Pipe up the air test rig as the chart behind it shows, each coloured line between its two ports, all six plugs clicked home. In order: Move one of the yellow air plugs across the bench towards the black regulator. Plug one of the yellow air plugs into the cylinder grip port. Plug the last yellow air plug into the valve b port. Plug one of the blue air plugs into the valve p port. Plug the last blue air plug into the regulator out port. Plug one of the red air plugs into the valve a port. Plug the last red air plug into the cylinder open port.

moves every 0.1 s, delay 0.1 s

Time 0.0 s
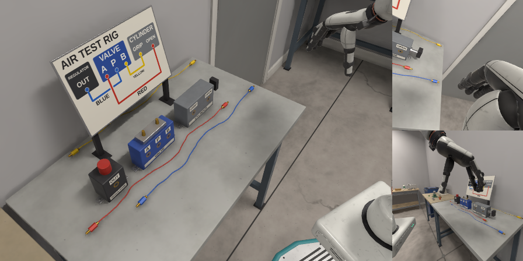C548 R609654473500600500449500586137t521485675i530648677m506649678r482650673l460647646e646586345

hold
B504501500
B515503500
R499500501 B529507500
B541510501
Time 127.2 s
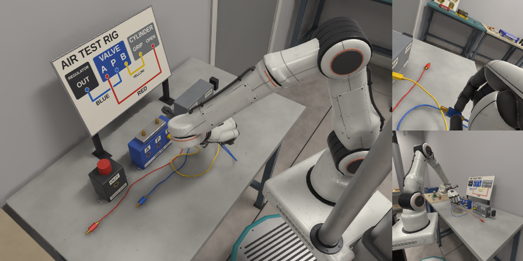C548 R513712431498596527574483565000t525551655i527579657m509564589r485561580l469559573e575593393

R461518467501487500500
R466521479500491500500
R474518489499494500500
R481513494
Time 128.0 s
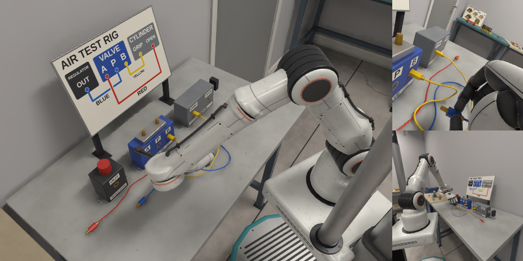C548 R493723417495596529559480578000t525551655i527579657m509564589r485561580l469559573e559603383

hold
hold
R500500501
R500500502
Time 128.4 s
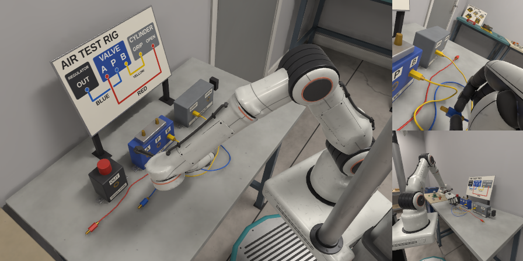C548 R493723417495596528559480578000t525551655i527579657m509564589r485561580l469559573e559602383

hold
hold
hold
R495499504499501500500
R489500508498501499500
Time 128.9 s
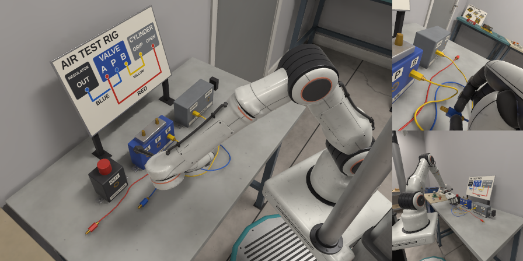C548 R493723417495596528559480578000t525551655i527579657m509564589r485561580l469559573e559603383

R483501513497501498500
R480501516498502498500
R476501519498502498500
R476501519
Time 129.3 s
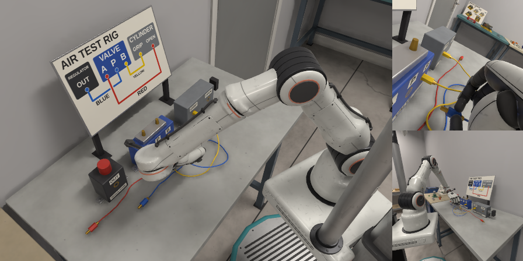C548 R486724422498597525561481577000t525551655i527579657m509564589r485561580l469559573e553607386

R480500516499500500500
R485499512
R491499508
R495499505
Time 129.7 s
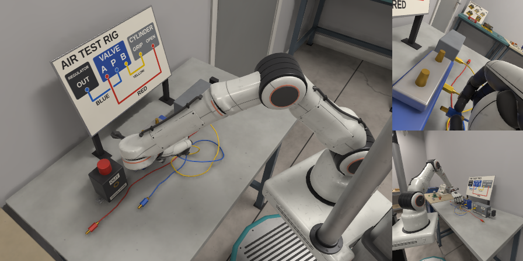C548 R476724429500597523561482577000t525551655i527579657m509564589r485561580l469559573e547612389

hold
hold
hold
hold
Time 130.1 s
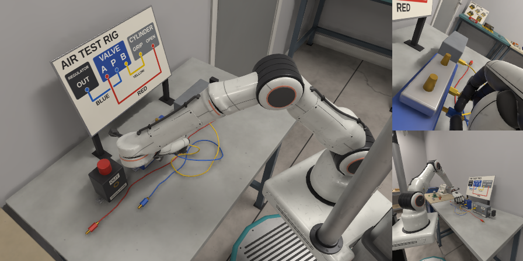C548 R475724430500597523561482577000t525551655i527579657m509564589r485561580l469559573e546613390

hold
R502499499
hold
hold
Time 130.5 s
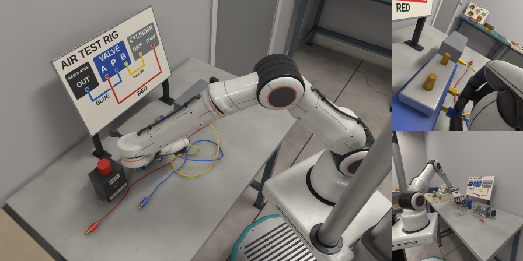C548 R475724430499597523561482577000t525551655i527579657m509564589r485561580l469559573e546613390

hold
R500499501
R499499502
R498499503
R498499503
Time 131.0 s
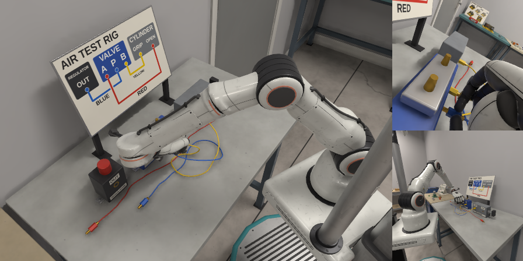C548 R474724430499597523561482577000t525551655i527579657m509564589r485561580l469559573e546613390

R497499503
R497499503
R498499502
hold
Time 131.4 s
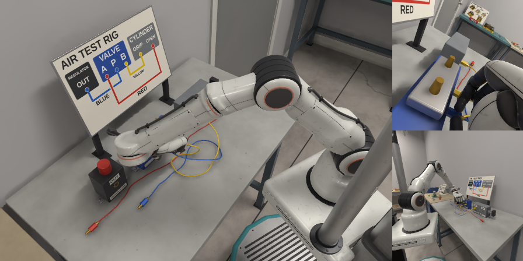C548 R473724432500597523561482577000t525551655i527579657m509564589r485561580l469559573e545614390

hold
R497499503
R494499506
R492499507
R492499507
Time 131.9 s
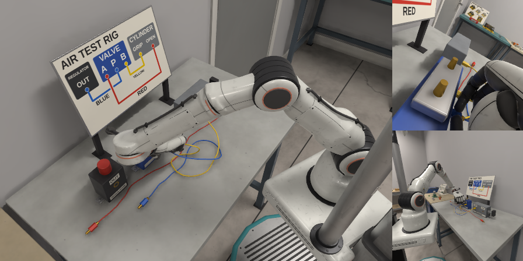C548 R472724433500597523561482577000t524551655i527579657m509564589r485561580l469559573e544615391

R492499507t505520489l500500499
R491499507
hold
R494499505t505520490
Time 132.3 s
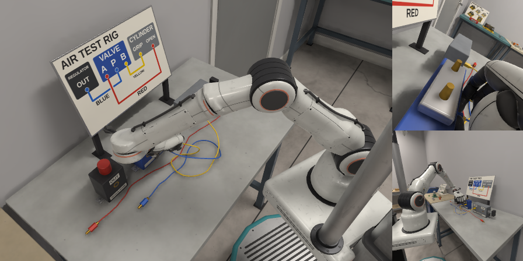C548 R470724434500597523561482577000t522552655i526579657m509564589r485561579l468559572e543617391

hold
hold
R499499502500499500500
R502499500
R502499500
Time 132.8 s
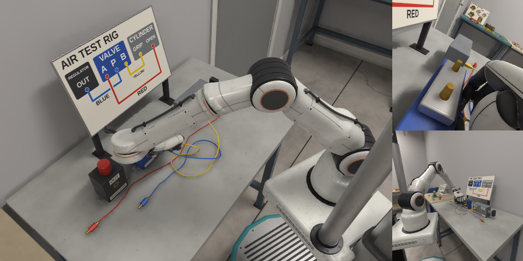C548 R470724434499597524561482577000t521552655i527579657m509564589r485561579l468559572e543616391

R502499500
hold
hold
R502499500
R503499499
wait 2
Rt503515492i502485491
Rt501505498i500495498
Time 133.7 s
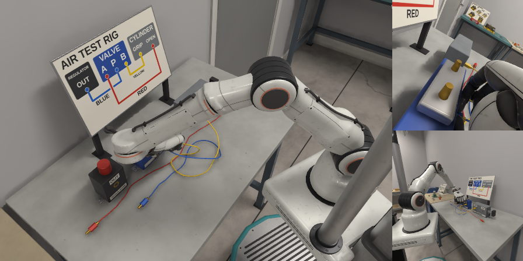C548 R470724434499597524561482577000t522551655i527579657m509564589r485561579l468559572e544616391

R502499499t500499500i501500500
Ri501502500
Rt500498500i500502500
R502500500t500497500i500503500
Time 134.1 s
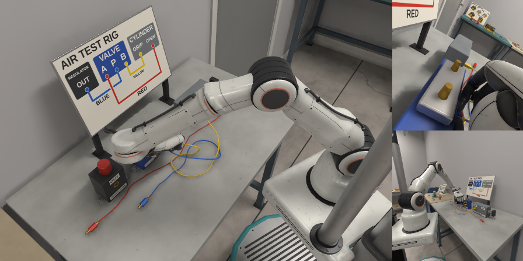C548 R470724433499597524561482577002t522550655i527581657m509564589r485561579l468559572e544616391

R502500500t500494500i499507500m500499502r500499502l500499502
R502499499t501490500i498511499m500499508r500500505
R502499499t502494500m500499508r500498505l502498507
Ri499504500m500500509r500497509l501499504
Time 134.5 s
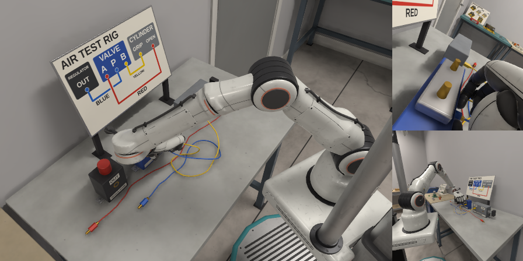C548 R471724433499597524561482577014t523542655i525590657m509563595r485560583l468558574e544615391

Rm500499508l502498508
Rm500499506r500501505
R502498499m500499504r500500503
R508493495r500500502l500500502
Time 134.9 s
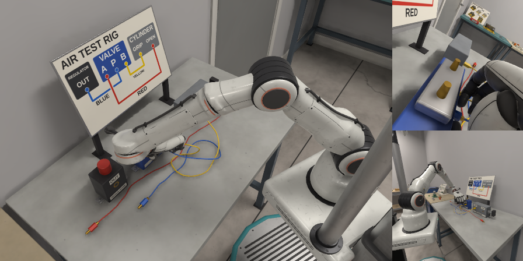C548 R471724433499597524561482577016t524541655i525592657m509562604r486558591l470555583e544615391

R515488489r500499502
R519480483500497500500t500501500
R518476479499493499500
R509485478498486499500
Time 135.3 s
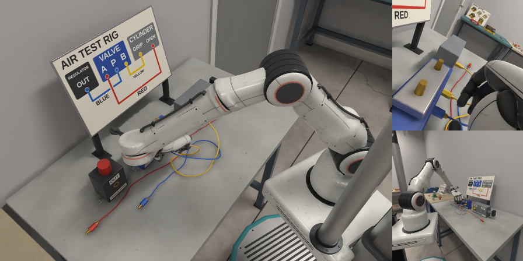C548 R477718428498597523558482580015t524541655i525592657m509561605r486557594l469555584e550610389

R498499479497479499500
R492505480496476498500
R491506480496475498500
R491506480496474499500
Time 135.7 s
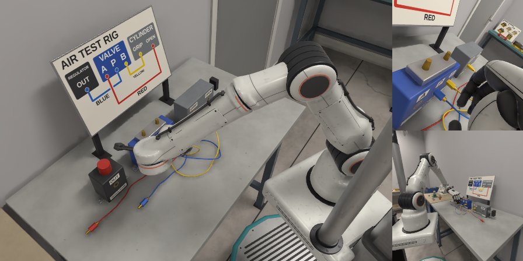C548 R475717418494598517529485594014t524542655i525592657m509561605r486557594l469555584e559602386

R490507479496474499500
R490506480496475498500
R489506480497474498500
R489507480497474498500
